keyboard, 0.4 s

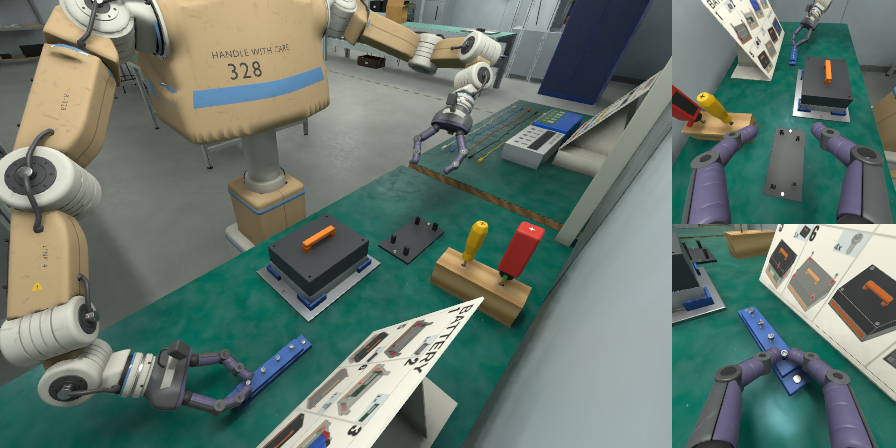R -151 545 231, 85 50 15, 17 0 -99, 6, tips 0 -11 146, 0 11 147. L 235 335 649, -45 64 -62, -82 0 58, 62, tips 0 40 146, 0 -39 146. Base. Camera 578, 1 63 78, 100 -2 0

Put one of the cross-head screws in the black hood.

R> r4 x6
